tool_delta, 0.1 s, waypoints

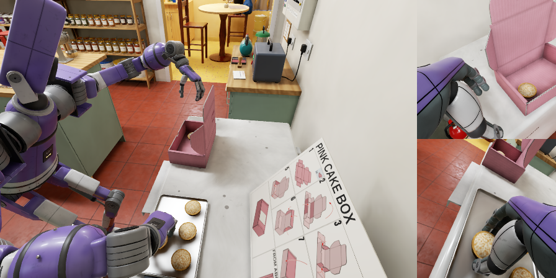R -142 570 265, -9 100 2, 29 0 96, 45, tips 15 16 125, 21 76 126, 4 77 125, -13 71 122. L -89 453 868, -14 94 -31, -92 0 39, 64, tips 15 -7 125, 21 -86 125, 4 -86 125, -13 -86 122. Base. Camera 593, 0 63 78, 100 0 0

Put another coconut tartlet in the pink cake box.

R507509460500500500485t500504500i500496499m500497499r500500500 L500500500500500500501t500500500i500501500m500501500r500500500 B500500500
